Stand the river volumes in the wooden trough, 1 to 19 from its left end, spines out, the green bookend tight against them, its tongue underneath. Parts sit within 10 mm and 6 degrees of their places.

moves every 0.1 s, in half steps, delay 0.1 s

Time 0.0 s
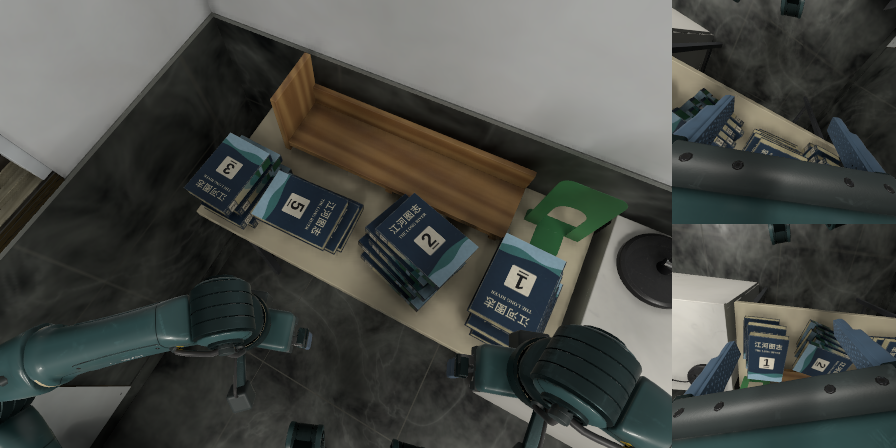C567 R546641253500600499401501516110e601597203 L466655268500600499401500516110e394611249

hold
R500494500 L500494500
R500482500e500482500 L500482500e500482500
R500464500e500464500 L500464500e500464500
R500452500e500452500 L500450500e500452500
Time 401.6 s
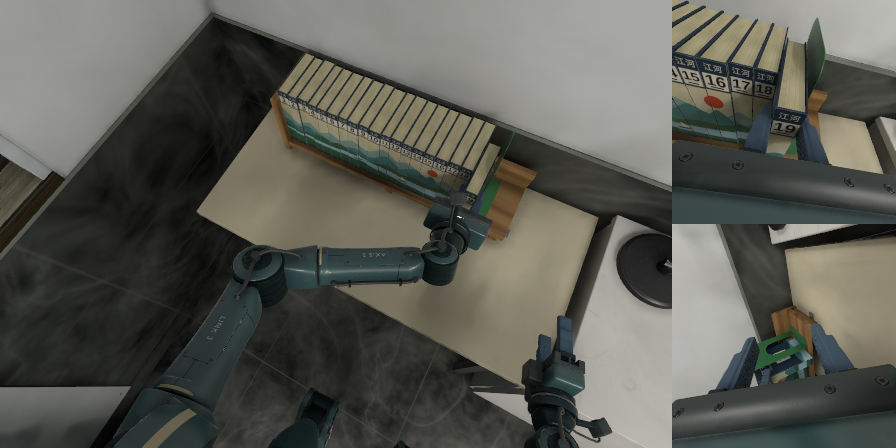C567 R589690275534537586487593466062e612648169 L560684343545540579587500450026e460656293

L493508504502498499500
hold
L495502503
L495502503500498500500
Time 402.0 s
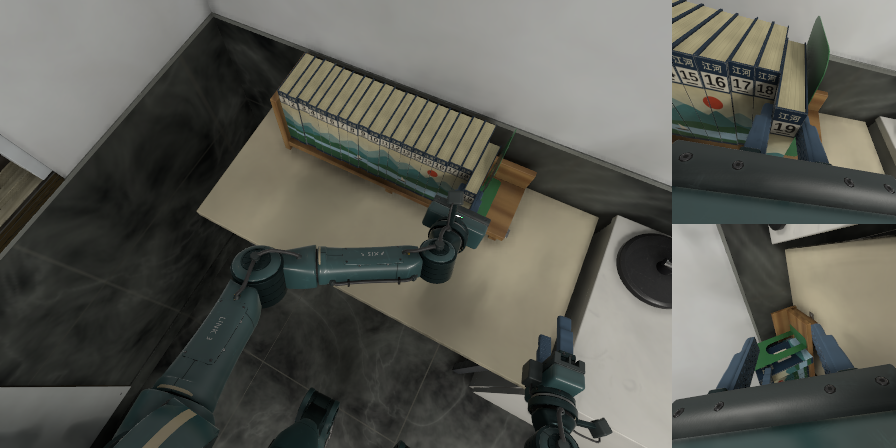C567 R589690275534537586487593466062e612648169 L559685343546540579587500450026e459657293

hold
hold
L495502503500498500512
hold
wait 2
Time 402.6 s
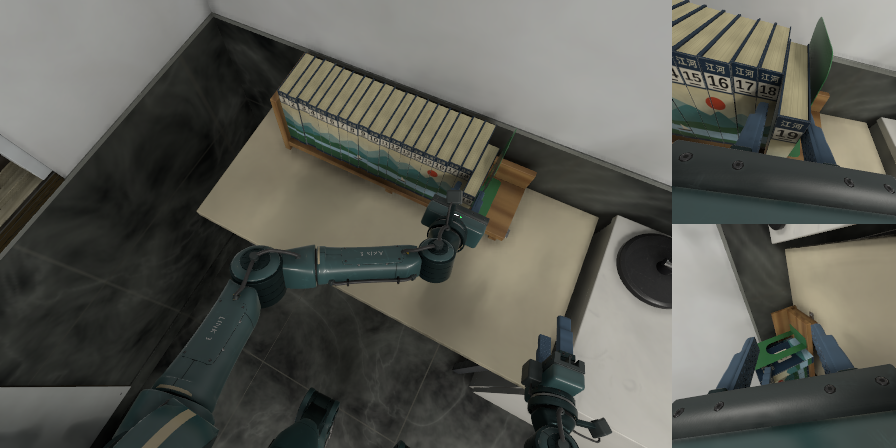C567 R589690275534537586487593466062e612648169 L559685343546540580587500450039e459657293

L498500493
L481496462
L470494432
L490504434
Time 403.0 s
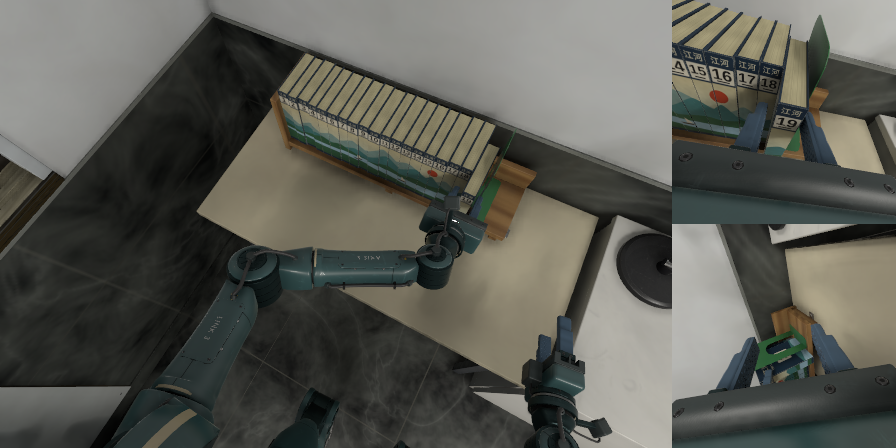C567 R589690275534537587487593466062e612648169 L555684336546540580587499450038e455658293

L520512462
L535512499
L530506530
L524500545
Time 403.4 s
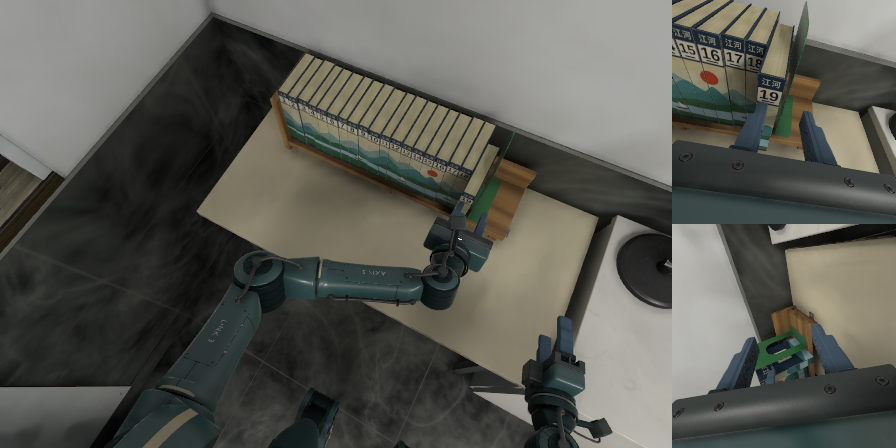C567 R589690275534537586487593466062e612648169 L560686333545540580587500451039e459660291

L523500547
L523500539
L517498531
L510498519
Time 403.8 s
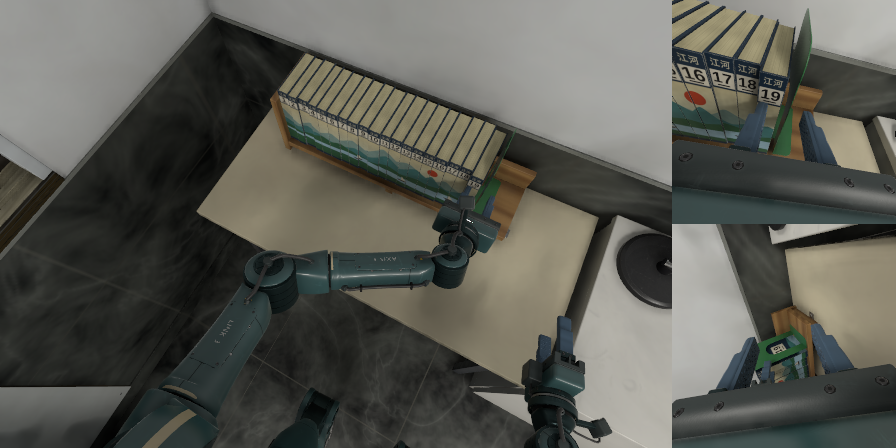C567 R589690275534537586487593466062e612648169 L565686342545540580587500451038e465657291

hold
hold
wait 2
L500502500
L500504502
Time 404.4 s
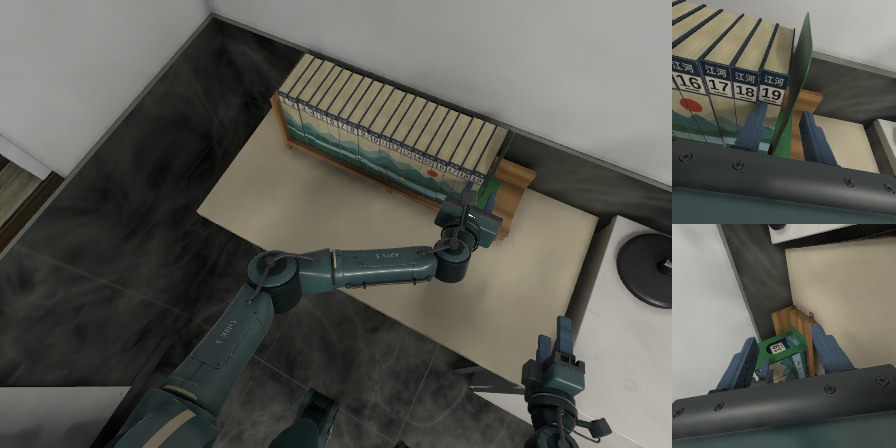C567 R589690275534537587487593466062e612648169 L565686344545540580587500451038e466657290

hold
L502502500
hold
hold
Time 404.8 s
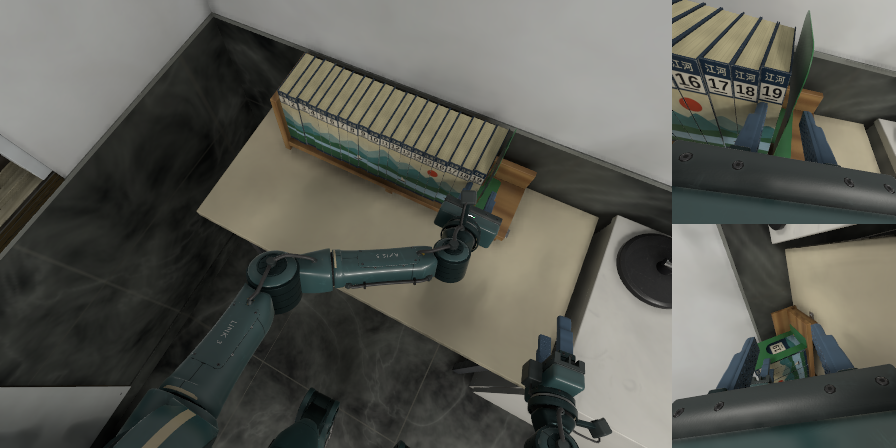C567 R589690275534537586487593466062e612648169 L565686344545540580587500451038e466657290

R477506494498490516540 L484484467
R453512488496480534540 L467468434
R440512483494474542540 L459458417
R438512484494474542536 L456458423
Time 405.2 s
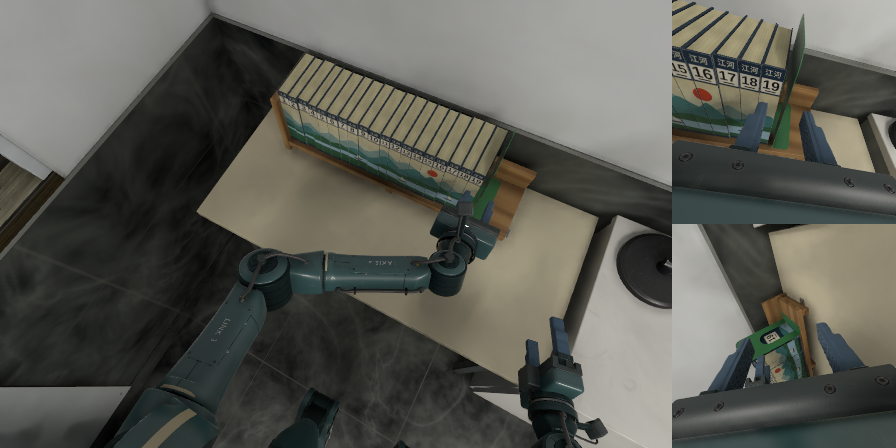C567 R583691273520543588476589462079e613646166 L561682335546540580587500450038e462657292

R440512485496474542500 L440458446498502501500
R438512484496474542500 L419456469495506503500
R438510482494474542500 L407454485495508505500
R438510482494474540500 L406454487495508505500
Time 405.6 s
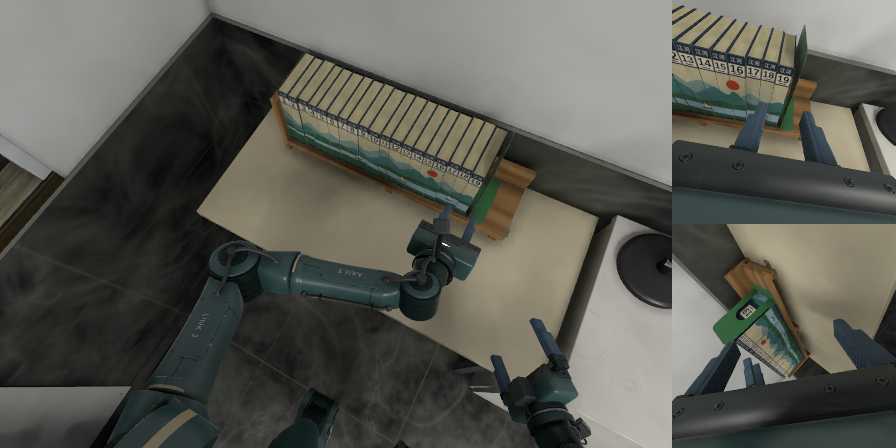C567 R570693270490548587458578453110e613644162 L547673325548542577585500448038e450657295

R441510481494474540500 L408454487495506505500
R445508482495474538500 L407452485495506505500e406460511
R466504489498484526500 L405452484495508503500
R484502496 L407454485495508503500
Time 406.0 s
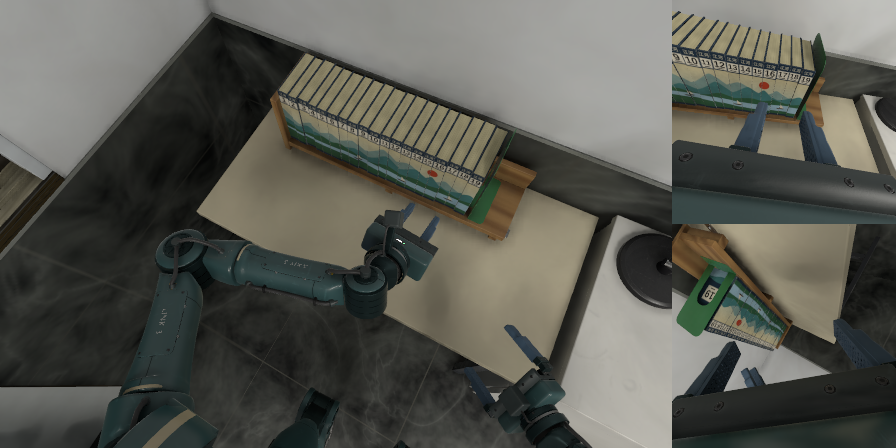C567 R558695266461544581448562441110e613642161 L526663321551547572582500443038e426648298

L406454487495508505500
L407454485495508505500
R502500500 L405454484495508505500
L411456486495506505500
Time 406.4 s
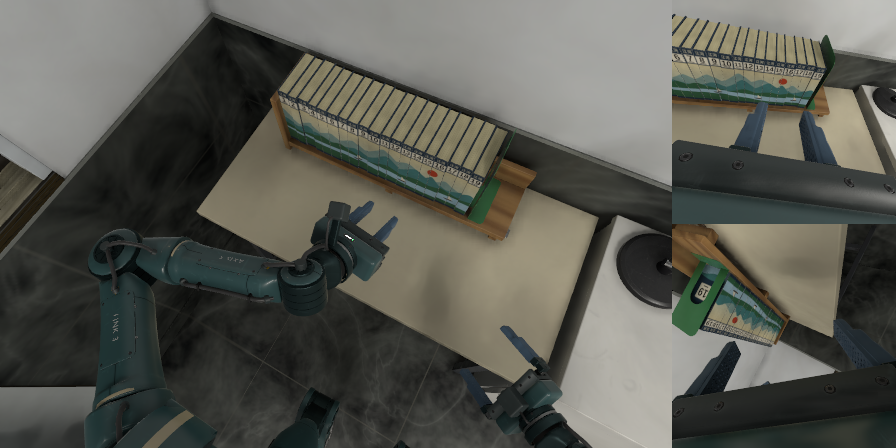C567 R558695266461544581447561441110e613642161 L509655318553550568579500438038e410642296

L445472490497504503500
L478488497
hold
hold
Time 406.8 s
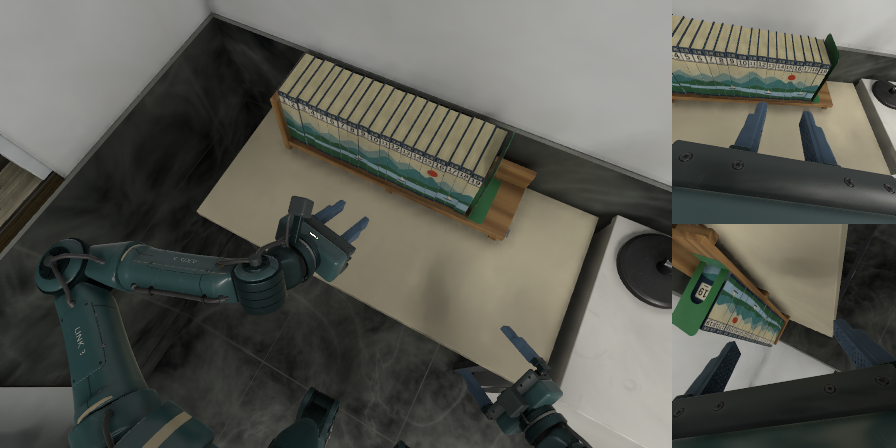C567 R558695266461544581448561441110e613642161 L499650316554553566577500437038e396635290

L500500500
hold
B501501501
B504505503
B509510506
B514517510
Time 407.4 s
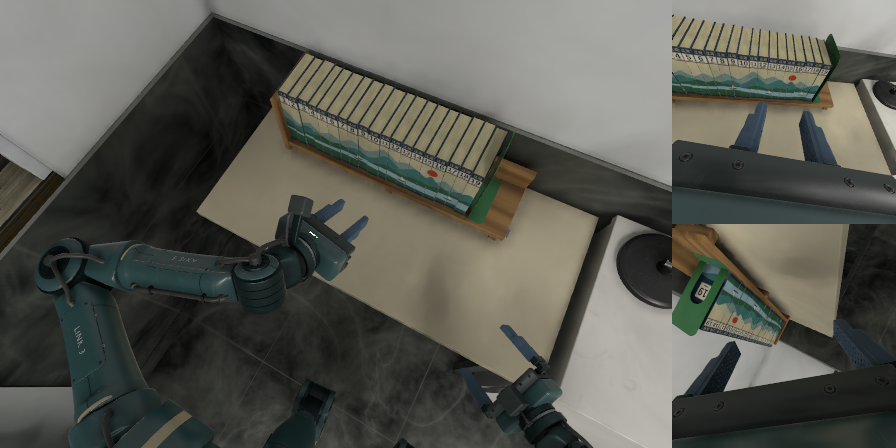C567 R557695267460544581448562441110e613642164 L498650318553553566578501437038e395635292

B518522513
B522527516
B525530518
B528534520
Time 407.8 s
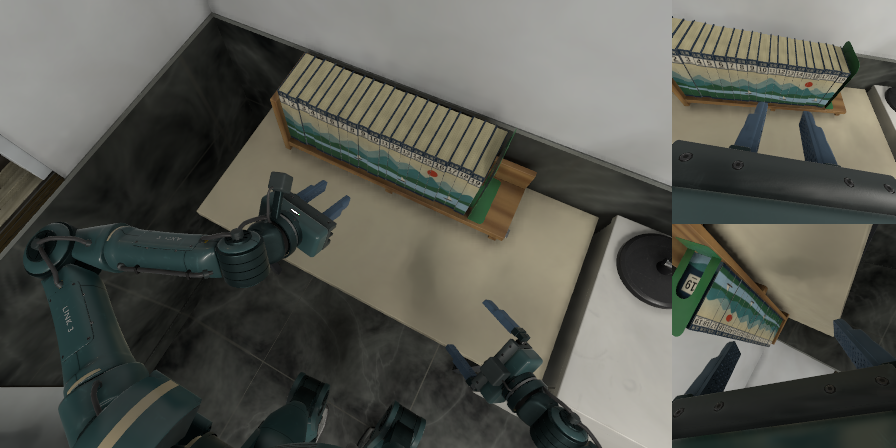C567 R549695282457544579450562439110e609642183 L488650330551553568580500440038e385635300

B529537521
B530539523
B531539523
B531538523
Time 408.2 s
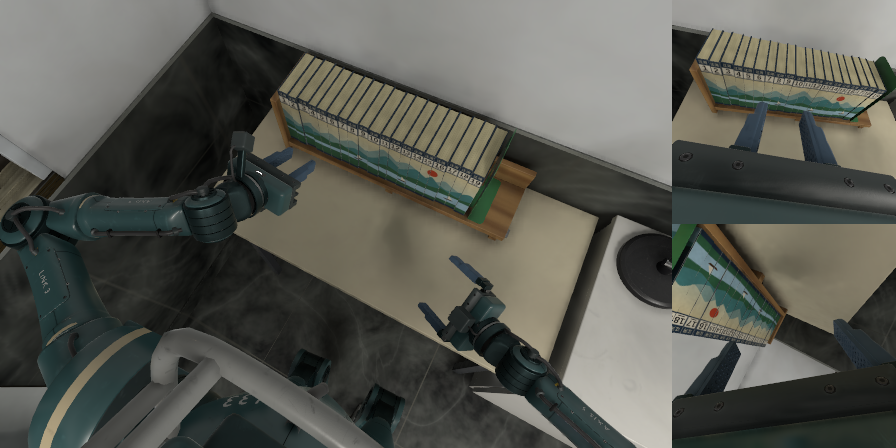C567 R535695304452544576454561436110e601642210 L471650348546553571584500445038e370635312

B530536522
B528534521
B525532519
B522528516
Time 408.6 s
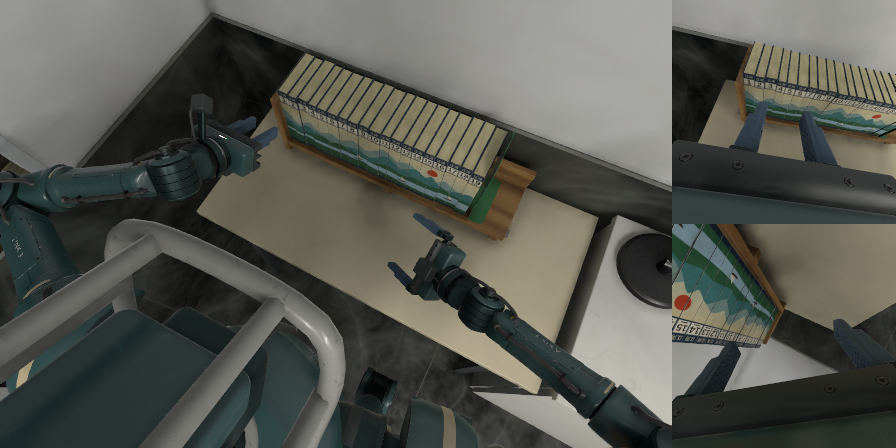C567 R521695325448544573458561433110e592642234 L454650365542553574587500451038e356635323

B519523513
B515518511
B510513508
B505507504
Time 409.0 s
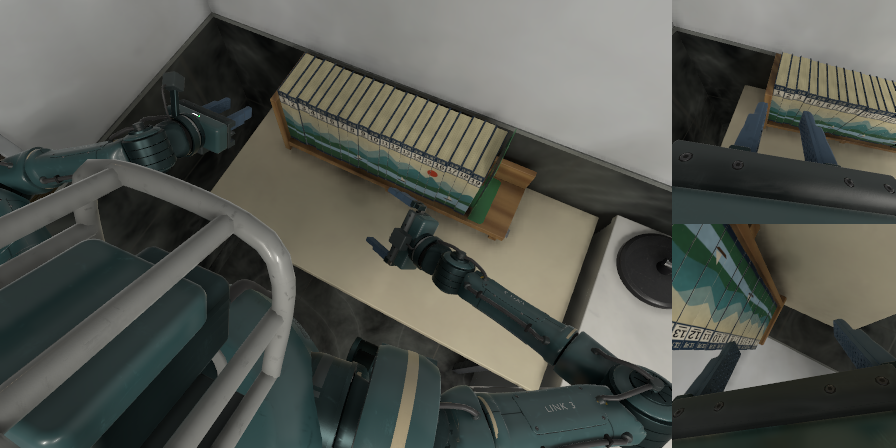C567 R511695338445544571461561431110e587642247 L443650375539553576589500454038e347635328

hold
hold
hold
hold
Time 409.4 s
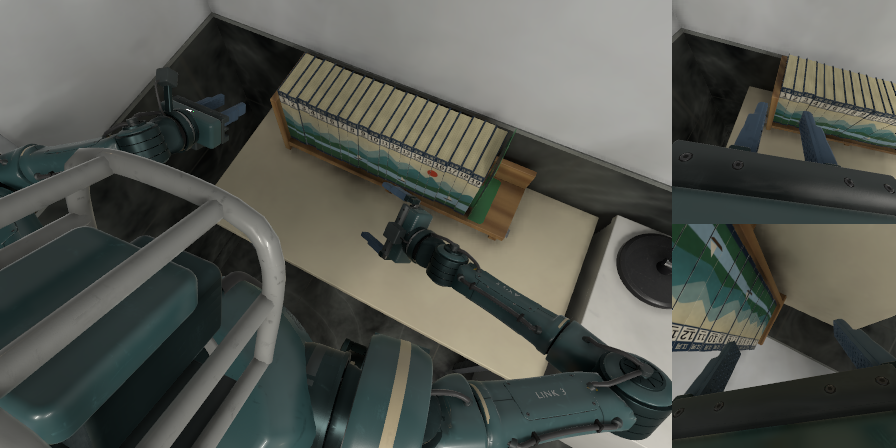C567 R510695338445544571461561431110e586642248 L442650376539553576589500454038e347635328

hold
R541500475
R582500453
R606500438
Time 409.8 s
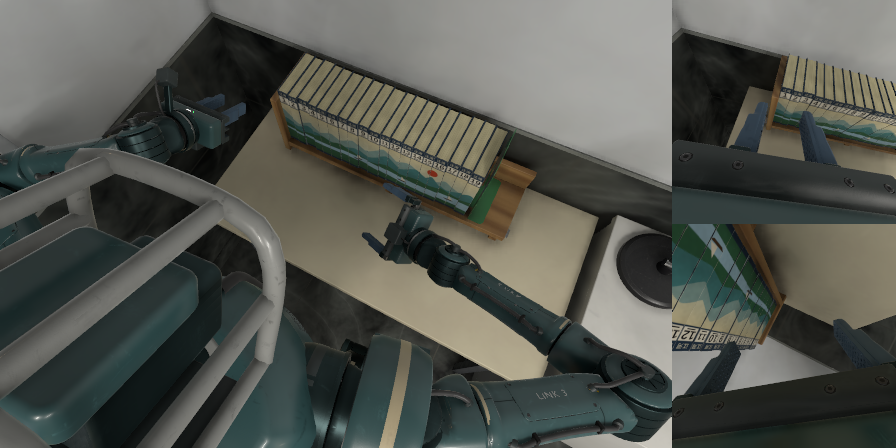C567 R515695336445544571461562431110e588637241 L442650376539553576589500454038e347635328

R602500441
R601500445
R599502451
R598502463
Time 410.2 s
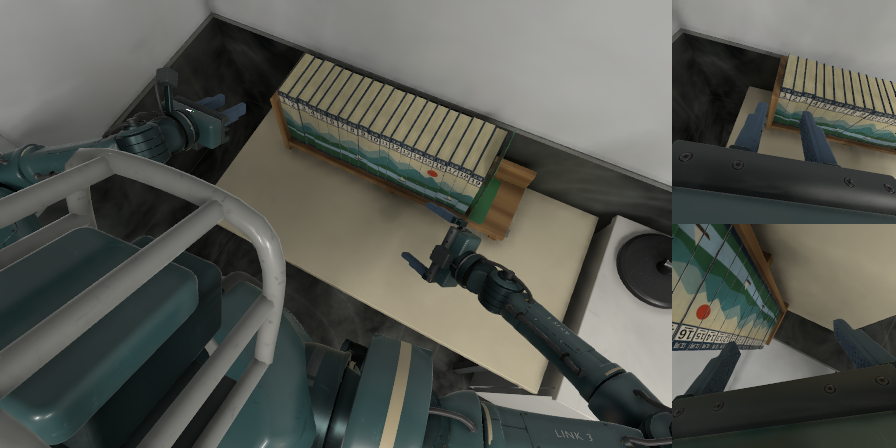C567 R534695325445544571461562432110e588629229 L442650376539553576589500454038e347635328

R596502479
R591500500
R586500518
R585500538
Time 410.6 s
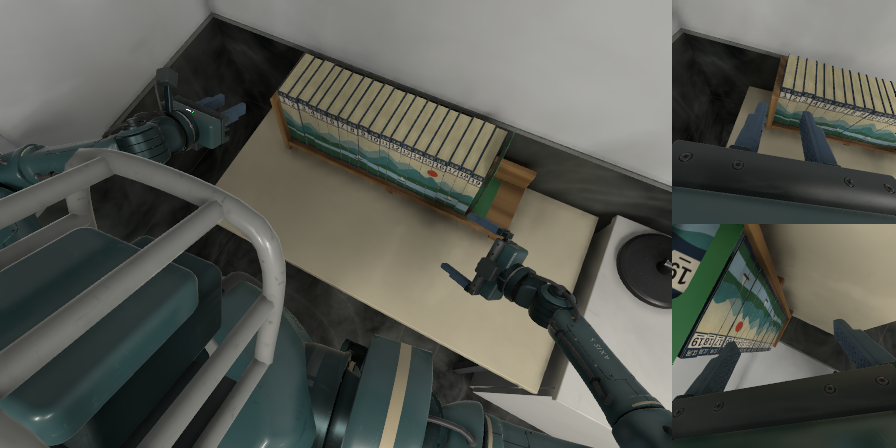C567 R556695321444544571461561431110e587627222 L442650376539553576589500454038e347635328

R581500556
R576500573
R576498583
R576498589
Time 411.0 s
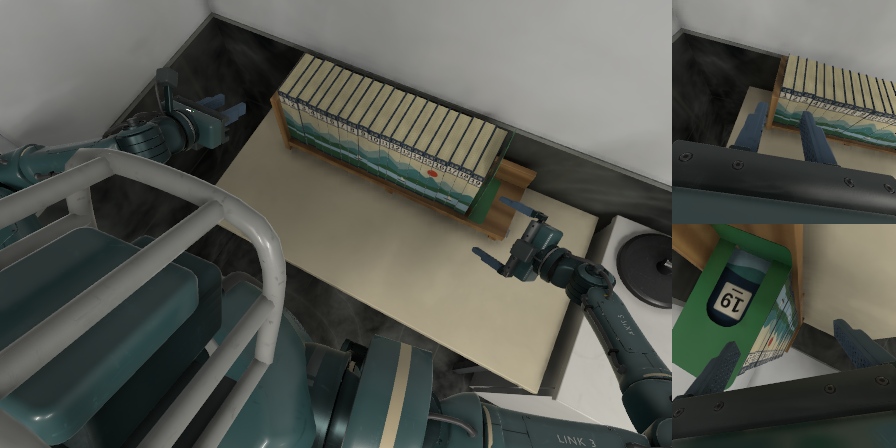C567 R572695333444544570461561431110e588630236 L442650376539553576589500454038e347635328

R571498586
R544500554
hold
hold
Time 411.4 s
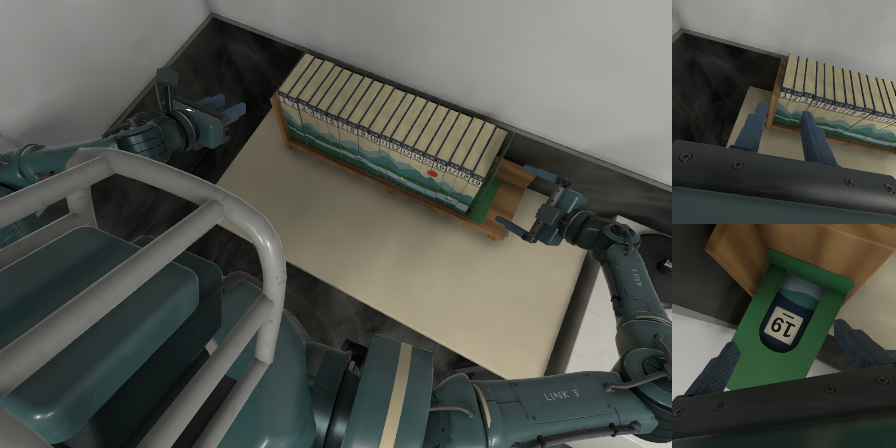C567 R584695347444544570462561431110e588633249 L442650376539553576589500454038e347635328

R500500500
hold
R499504504
R491522518e496506526
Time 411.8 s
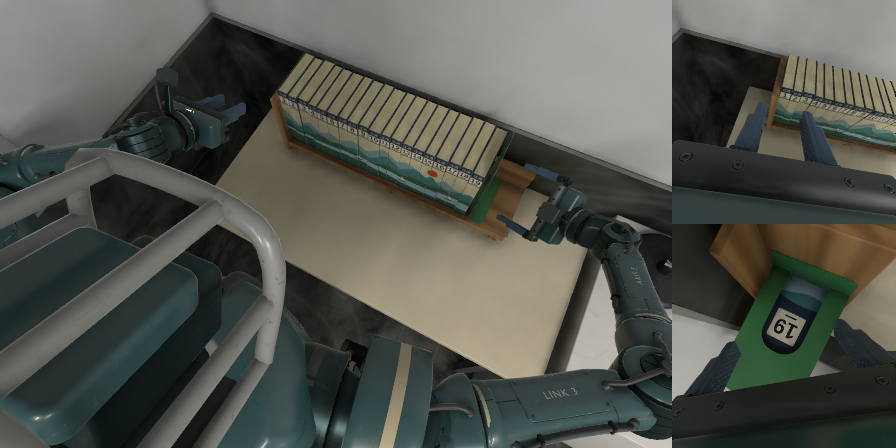C567 R584695347444544570461561431110e588633249 L442650376539553576589500454038e347635328

R481540536
R475542543
R473536534
R473526526
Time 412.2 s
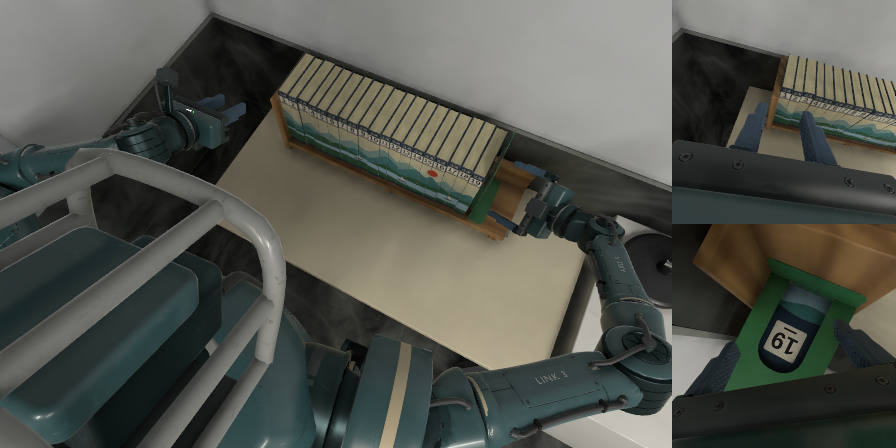C567 R580702354444544570461561431110e586638258 L442650376539553576589500454038e347635328

R474520520
R478512513
R483504508
R486500507
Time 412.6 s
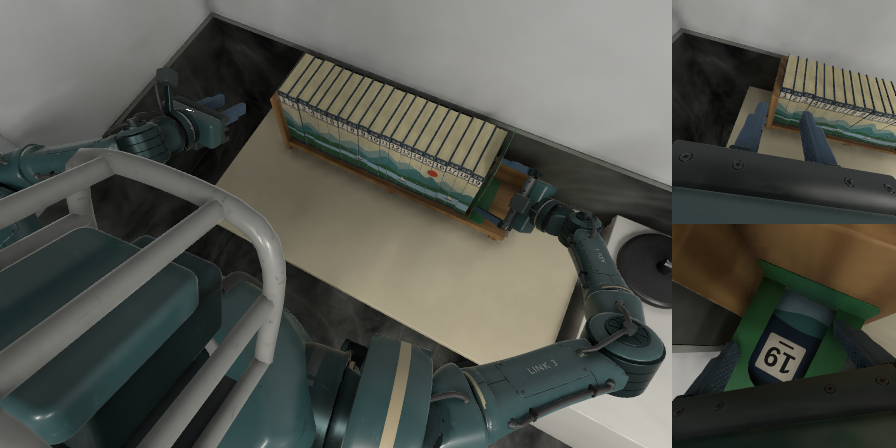C567 R576706357445545570461561431110e585639260 L442650376539553576589500454038e347635328

R483498510
R478498513
R474496514
hold
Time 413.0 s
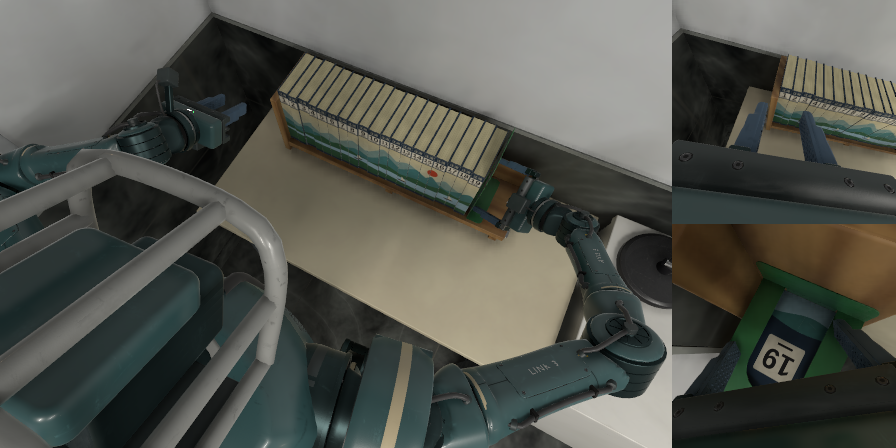C567 R575706358445545571461561431110e585639261 L442650376539553576589500454038e347635328

hold
hold
R508498494
R524494479
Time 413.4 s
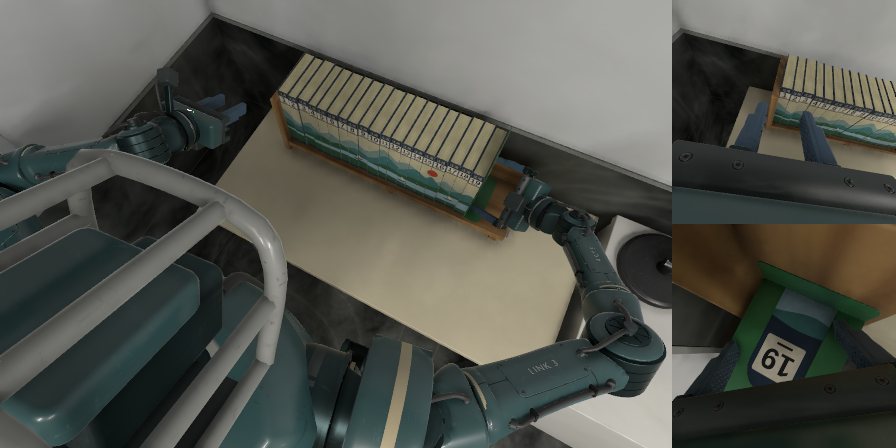C567 R574706358445545571461561431110e585639261 L442650376539553576589500454038e347635328

R522484454
R502470435
R488460425
R484458426
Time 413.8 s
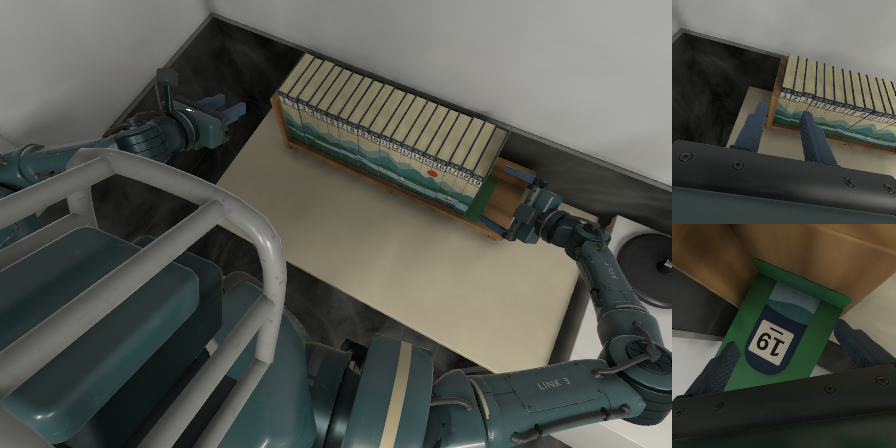C567 R576701346445544571461561431110e588634248 L442650376539553576589500454038e347635328

R484460426500500500500
R485464430
R488476456
hold
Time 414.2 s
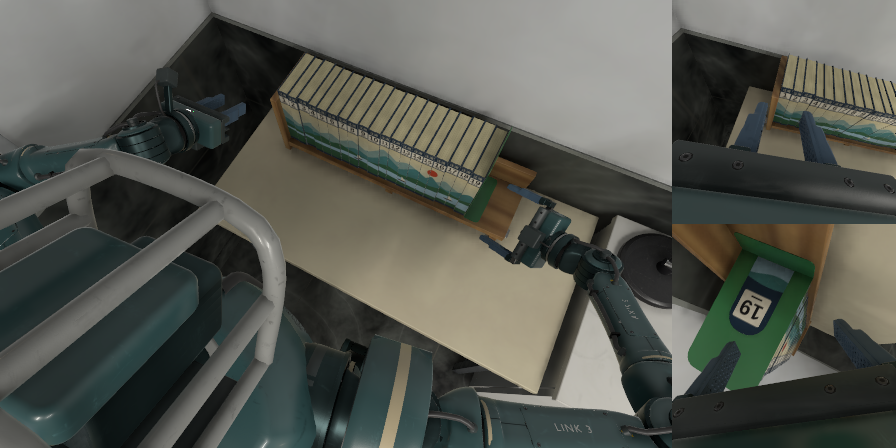C567 R573694333445544571461562431110e588630235 L442650376539553576589500454038e347635328

hold
hold
hold
hold
R500502498
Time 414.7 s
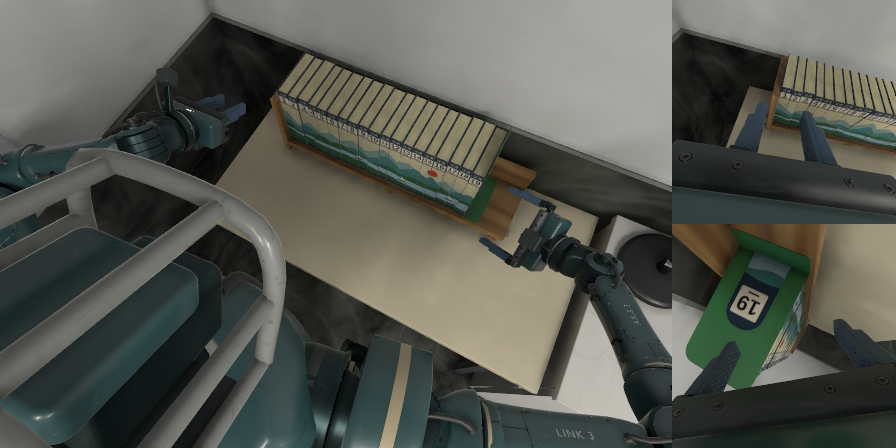C567 R573693333445544571461561431110e588629232 L442650376539553576589500454038e347635328

hold
R502500499
hold
hold
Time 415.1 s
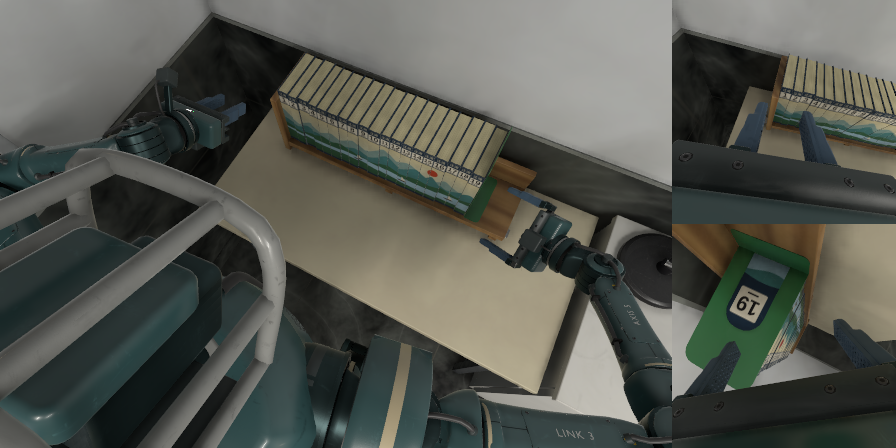C567 R573694333445544571461561431110e588629232 L442650376539553576589500454038e347635328

hold
hold
hold
hold
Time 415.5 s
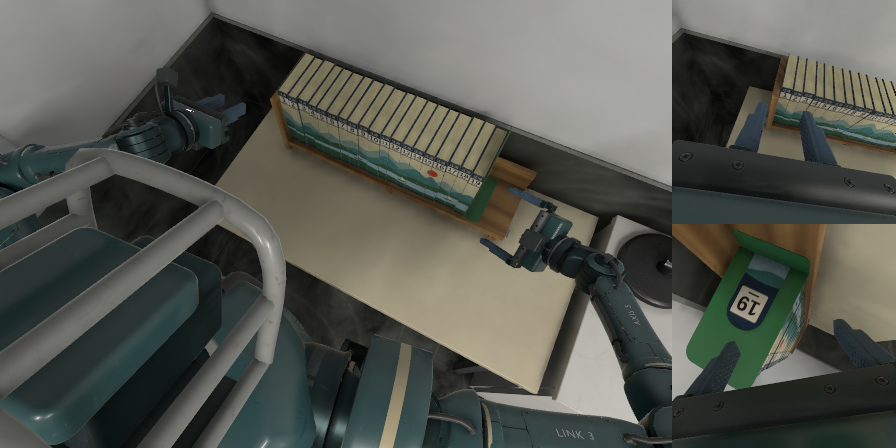C567 R573694333445544571461561431110e588629232 L442650376539553576589500454038e347635328

hold
hold
hold
hold
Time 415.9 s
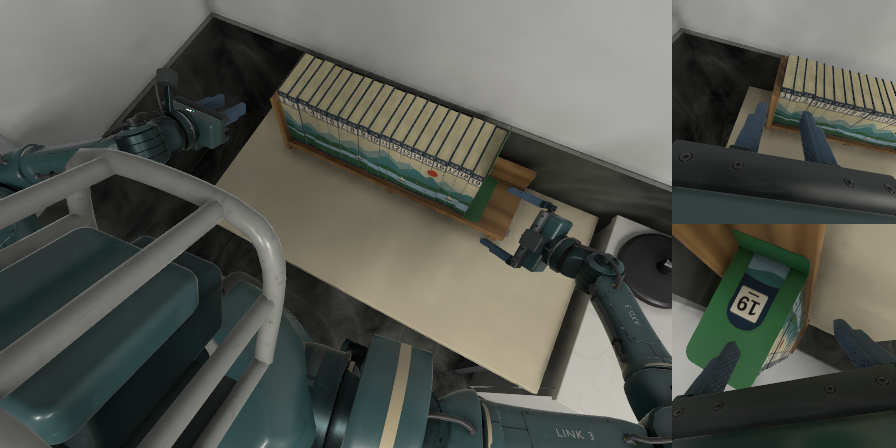C567 R573694333445544571461561431110e588629232 L442650376539553576589500454038e347635328

done
